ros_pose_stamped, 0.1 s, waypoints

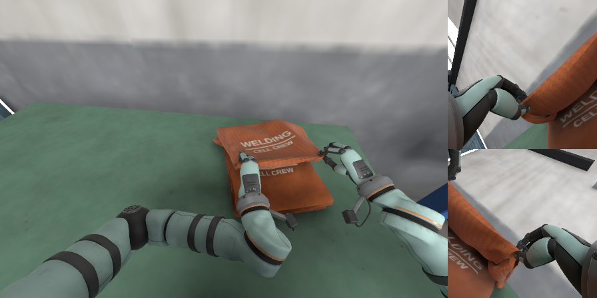R 537 -242 139, 76 31 -57, 53 21 82, 0, tips 12 37 102, 19 45 104, 3 44 103. L 494 -24 137, 81 17 -57, -56 -12 -82, 3, tips 11 -34 103, 18 -49 105, 4 -51 105. Base. Head 4 32. Camera 198 5 488, 71 6 -70, 7 -100 -2
right_pose: {position: {x: 0.5373, y: -0.2419, z: 0.1392}, orientation: {x: 0.496, y: 0.734, z: 0.385, w: 0.260}}
right_gripper: {position: 0.0000}
right_thumb: {thumb_x: 0.0123, thumb_y: 0.0371, thumb_z: 0.1018}
right_index: {index_x: 0.0192, index_y: 0.0450, index_z: 0.1038}
right_middle: {middle_x: 0.0034, middle_y: 0.0444, middle_z: 0.1029}
left_pose: {position: {x: 0.4943, y: -0.0236, z: 0.1373}, orientation: {x: -0.688, y: 0.557, z: -0.294, w: 0.360}}
left_gripper: {position: 0.0028}
left_thumb: {thumb_x: 0.0114, thumb_y: -0.0343, thumb_z: 0.1029}
left_index: {index_x: 0.0181, index_y: -0.0489, index_z: 0.1048}
left_middle: {middle_x: 0.0043, middle_y: -0.0506, middle_z: 0.1055}
base: {forward: 0.0000, left: 0.0000, turn_left: 0.000}
head: {pan: 0.071, tilt: 0.557}

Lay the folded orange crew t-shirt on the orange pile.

right_pose: {position: {x: 0.5177, y: -0.2460, z: 0.1167}, orientation: {x: 0.496, y: 0.735, z: 0.383, w: 0.259}}
right_thumb: {thumb_x: 0.0153, thumb_y: 0.0521, thumb_z: 0.0942}
right_index: {index_x: 0.0168, index_y: 0.0336, index_z: 0.0983}
right_middle: {middle_x: 0.0040, middle_y: 0.0415, middle_z: 0.1011}
left_pose: {position: {x: 0.4752, y: -0.0282, z: 0.1153}, orientation: {x: -0.689, y: 0.560, z: -0.290, w: 0.358}}
left_gripper: {position: 0.0000}
left_thumb: {thumb_x: 0.0154, thumb_y: -0.0542, thumb_z: 0.0937}
left_index: {index_x: 0.0164, index_y: -0.0348, index_z: 0.0987}
left_middle: {middle_x: 0.0042, middle_y: -0.0425, middle_z: 0.1018}
base: {forward: 0.0003, left: -0.0006, turn_left: 0.000}
head: {pan: 0.073, tilt: 0.559}
